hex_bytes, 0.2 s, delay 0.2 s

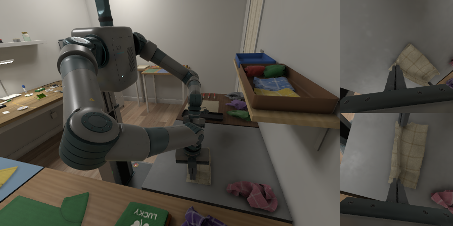R 71 590 513, 4 99 15, 99 -2 -15, 2. L 94 592 724, -9 94 -33, 61 -21 -77, 2. Camera 1377, -2 46 89, 100 5 0

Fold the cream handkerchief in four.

8198D37528068057E5FFF8478AF747800800800FFF
